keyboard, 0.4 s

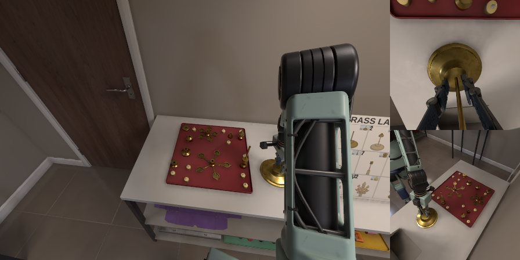R 400 658 434, 26 97 3, -13 0 99, 32. Camera 727, 0 70 71, 100 0 0

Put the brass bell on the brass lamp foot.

> a2 r62 w1 q6 z5
